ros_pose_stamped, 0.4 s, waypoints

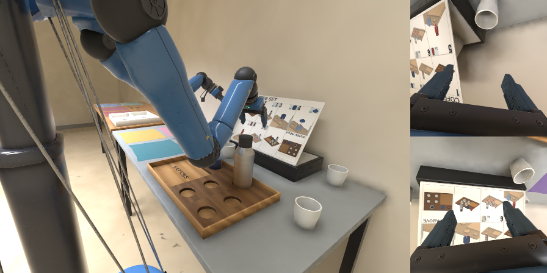R 615 -8 1048, 53 22 -82, -38 92 0, 85. L 768 358 1072, 61 -43 -67, 58 82 0, 89. Base. Camera -14 -579 1233, 53 80 -30, 84 -55 2
right_pose: {position: {x: 0.6145, y: -0.0077, z: 1.0478}, orientation: {x: -0.186, y: 0.936, z: 0.058, w: 0.294}}
right_gripper: {position: 0.0852}
left_pose: {position: {x: 0.7685, y: 0.3583, z: 1.0718}, orientation: {x: 0.275, y: 0.871, z: -0.123, w: 0.388}}
left_gripper: {position: 0.0889}
base: {forward: 0.0000, left: 0.0000, turn_left: 0.000}

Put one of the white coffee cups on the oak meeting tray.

right_pose: {position: {x: 0.6531, y: -0.1176, z: 1.0604}, orientation: {x: -0.091, y: 0.941, z: 0.029, w: 0.325}}
right_gripper: {position: 0.0897}
left_pose: {position: {x: 0.7685, y: 0.3582, z: 1.0719}, orientation: {x: 0.275, y: 0.871, z: -0.124, w: 0.388}}
base: {forward: -0.0002, left: 0.0001, turn_left: 0.000}
